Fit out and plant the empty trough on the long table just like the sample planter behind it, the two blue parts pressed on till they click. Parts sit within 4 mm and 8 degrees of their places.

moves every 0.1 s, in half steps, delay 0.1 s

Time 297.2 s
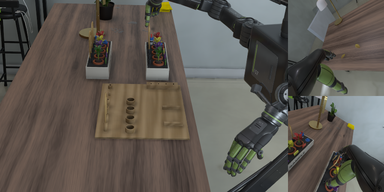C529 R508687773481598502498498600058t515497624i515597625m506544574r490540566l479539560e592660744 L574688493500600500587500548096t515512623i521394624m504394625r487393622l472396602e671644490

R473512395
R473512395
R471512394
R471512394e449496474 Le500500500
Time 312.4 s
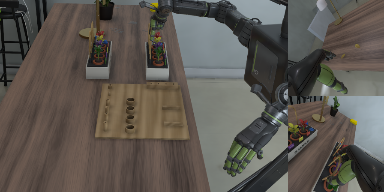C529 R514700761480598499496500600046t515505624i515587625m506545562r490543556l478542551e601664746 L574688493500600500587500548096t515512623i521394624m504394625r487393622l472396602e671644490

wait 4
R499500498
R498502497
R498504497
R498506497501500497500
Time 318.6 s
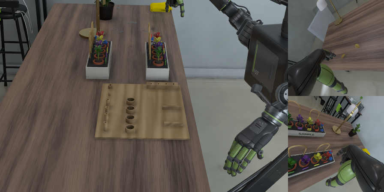C529 R543677783500600500428500570059t515497624i515597625m506544574r490540566l478539560e620673747 L574688493500600500587500548096t515512623i521394624m504394625r487393622l472396602e671644490

done
